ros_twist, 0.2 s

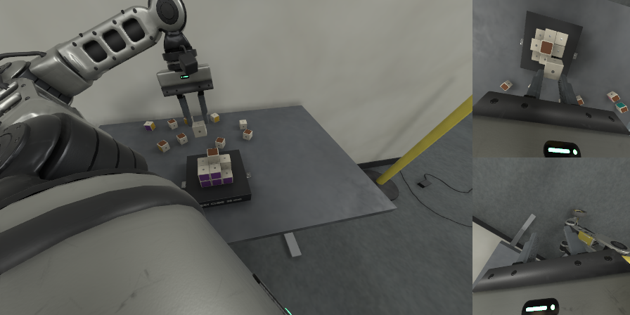R 339 -325 1011, 0 0 -100, -94 -34 0, 51. L 272 382 1010, -4 -20 -98, -84 54 -7, 30. Base. Head 46 47. Camera 96 57 1246, 48 49 -73, 72 -70 0

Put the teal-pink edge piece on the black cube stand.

right_twist: {linear: {x: 0.000, y: 0.000, z: 0.000}, angular: {x: 0.00, y: 0.00, z: 0.00}}
right_gripper: {position: 0.051}
left_twist: {linear: {x: -0.031, y: 0.014, z: -0.101}, angular: {x: 0.76, y: -0.21, z: -0.04}}
left_gripper: {position: 0.020}
cmd_vel: {linear: {x: 0.000, y: 0.000}, angular: {z: 0.00}}
head: {pan: 0.00, tilt: 0.00}
